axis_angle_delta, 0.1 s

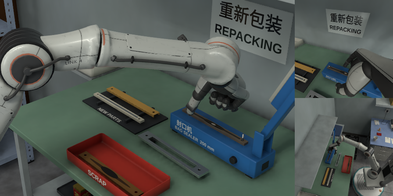R 690 -264 146, 8 47 -88, 97 -23 -3, 46, tips 22 20 175, 22 113 176, 9 62 106, -14 57 94, -30 56 85. Base. Camera -336 -787 791, 72 50 -48, 57 -82 0

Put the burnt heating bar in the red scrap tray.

position: 3.3 -1.7 -1.4; rotation: 0.75 -0.62 -0.24 4.2; gripper: 3.3; thumb: 0.1 0.9 -1.6; index: 0.2 -1.2 -2.0; middle: 0.0 0.0 0.0; ring: 0.0 0.0 0.0; little: 0.0 0.0 0.0
base: 0.0 0.0 0.0
